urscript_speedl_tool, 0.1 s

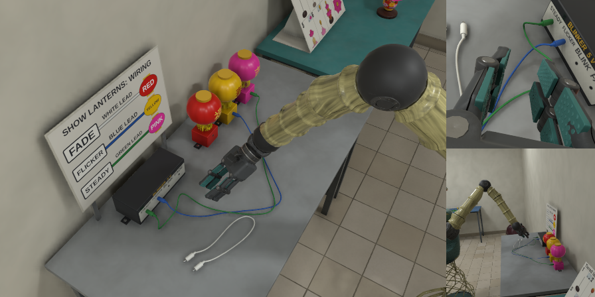R -25 1023 749, -69 66 -29, -39 0 92, 36. Base. Camera 1142, 1 75 66, 100 -1 0

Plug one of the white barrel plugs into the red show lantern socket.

speedl(in_tool([0.072, -0.166, 0.152, 0.39, 0.49, -0.27]), a=5)
rq_move(174)
set_base([0.000, 0.000, 0.00])
